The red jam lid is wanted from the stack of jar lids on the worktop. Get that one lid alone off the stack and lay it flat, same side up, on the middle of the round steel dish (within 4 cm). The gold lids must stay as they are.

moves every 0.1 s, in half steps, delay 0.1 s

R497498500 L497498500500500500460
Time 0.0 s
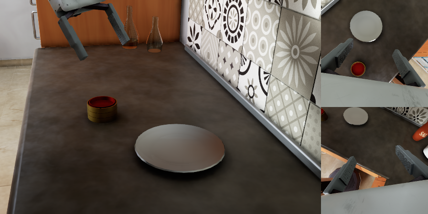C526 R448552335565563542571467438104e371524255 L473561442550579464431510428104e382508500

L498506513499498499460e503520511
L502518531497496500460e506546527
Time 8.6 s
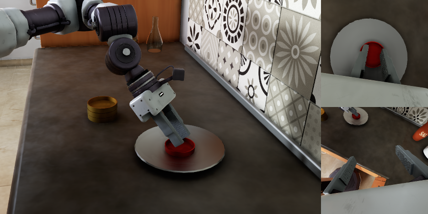C526 R448552335565563542571467438104e371523255 L518608426561575472459500409030e451552502

L468418513501500499540
L461420517501500499540
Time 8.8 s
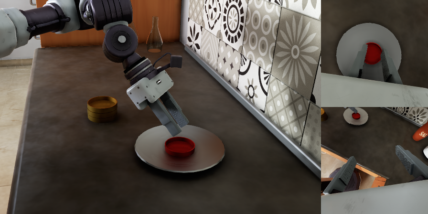C526 R448552335565563542571467438104e371523255 L516600427561574472459500409039e451552502

L461438517500500500540
L468458513500500500540
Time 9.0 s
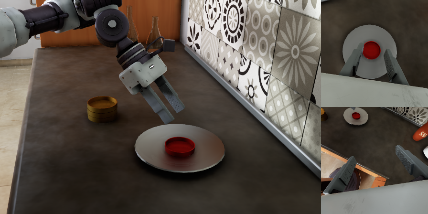C526 R448552335565563542571467438104e371523255 L512593429561574472459500409056e450551502

Re503502500 L473468512500500500540e489484505
L476472509500500500535e486478505
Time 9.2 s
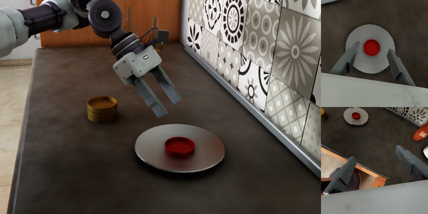C526 R448552335565563542571467438104e371523255 L509589430561574472458500409074e448550503

Re500500500 L479480509e486476505
L484484504e490484501
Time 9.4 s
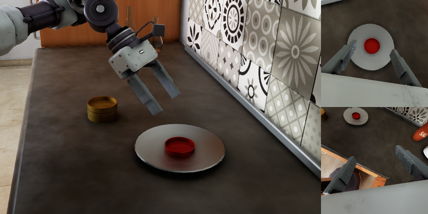C526 R448552335565563542571467438104e372523255 L507587431561574472459500409092e447548504

Le497494500
L497496500500500500500
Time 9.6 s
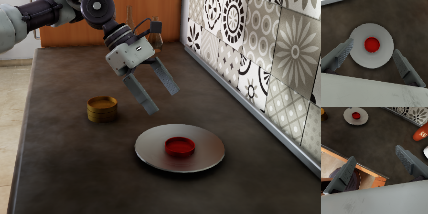C526 R448552335565563542571467438104e371523255 L506586432561574472459500409104e445546505

hold
L497498500
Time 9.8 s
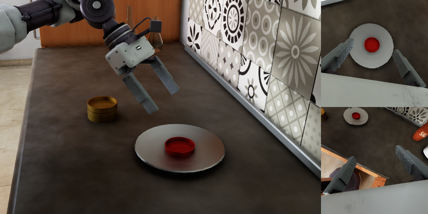C526 R448552335565563542571467438104e371523255 L506585432561574472459500409104e445546505

hold
hold
